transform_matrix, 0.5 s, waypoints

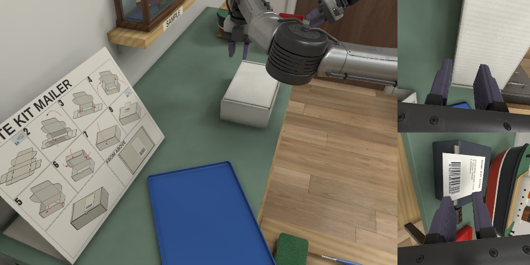R 503 -231 929, 66 39 -64, 56 31 77, 24. L 573 237 972, 0 0 -100, -97 -25 0, 32. Base. Camera 158 1059 1451, 42 -62 -66, -82 -57 0
right matrix: -0.501 0.558 0.661 0.503 0.865 0.313 0.392 -0.231 0.012 0.769 -0.640 0.929; gripper: 0.024
left matrix: 0.254 -0.967 0.002 0.573 -0.967 -0.254 0.002 0.237 -0.001 -0.002 -1.000 0.972; gripper: 0.032
base: 0.000 0.000 0.000

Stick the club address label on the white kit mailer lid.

right matrix: -0.504 0.240 0.830 0.489 0.862 0.076 0.502 -0.212 0.057 0.968 -0.245 0.891
left matrix: 0.254 -0.967 0.002 0.574 -0.967 -0.254 0.002 0.237 -0.001 -0.003 -1.000 0.972
